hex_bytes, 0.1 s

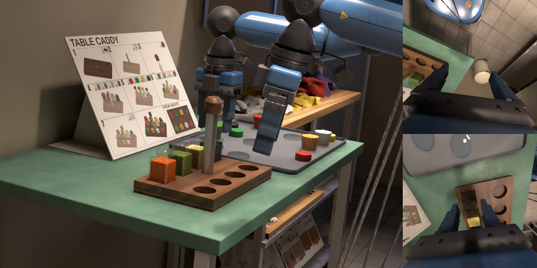R 56 316 1457, 0 100 1, 87 1 -50, 49. L 127 248 1061, -17 98 3, -20 0 -98, 94. Base. Camera 422, 2 23 97, 100 -8 0

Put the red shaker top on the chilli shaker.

8D88487D380E82B9696BB800800800800800800000800800800
